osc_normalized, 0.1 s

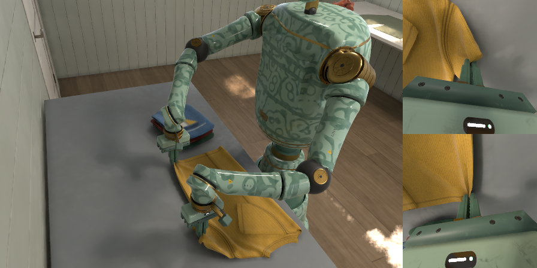R 504 -6 830, 0 1 -100, 98 18 0, 3. L 516 339 851, -1 1 -100, 98 18 -1, 3. Base. Camera 739 862 1641, -29 -74 -60, -94 33 5

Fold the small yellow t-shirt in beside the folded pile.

[-0.010, -0.004, 0.018, -0.001, -0.018, -0.008, 0.93, -0.026, -0.005, 0.045, 0.003, -0.020, -0.001, 1.00, 0.000, 0.000, 0.000]
